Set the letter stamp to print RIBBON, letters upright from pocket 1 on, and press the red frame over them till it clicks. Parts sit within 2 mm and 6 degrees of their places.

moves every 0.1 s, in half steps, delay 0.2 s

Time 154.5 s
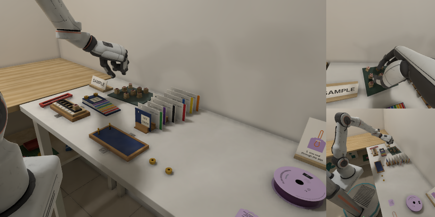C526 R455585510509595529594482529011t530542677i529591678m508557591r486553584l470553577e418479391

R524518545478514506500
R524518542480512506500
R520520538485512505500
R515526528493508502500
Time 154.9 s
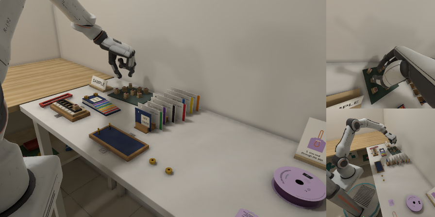C526 R460590520506600507598493520011t530542677i529591678m508557591r486553584l470553577e420496408

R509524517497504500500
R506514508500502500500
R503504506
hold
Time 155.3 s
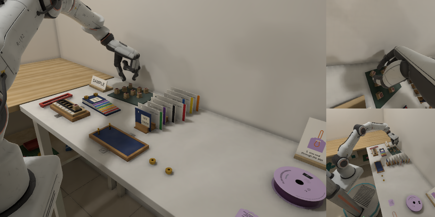C526 R462596525504600500599496514011t530542677i529591678m508557591r486553584l470553577e421508415

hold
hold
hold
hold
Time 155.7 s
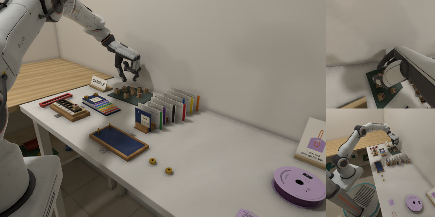C526 R463596526504600501599496514011t530542677i529591678m508557591r486553584l470553577e421508415

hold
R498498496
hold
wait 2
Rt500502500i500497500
